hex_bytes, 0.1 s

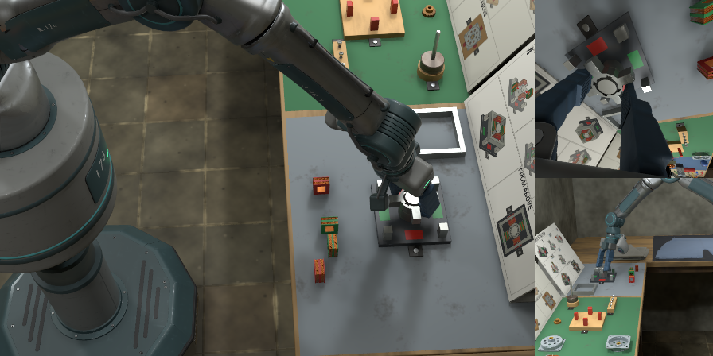R 187 1124 718, 20 95 22, -75 0 67, 49. Base. Camera 1184, -3 83 55, 100 4 0

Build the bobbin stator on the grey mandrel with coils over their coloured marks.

80580180C800800800902800800800
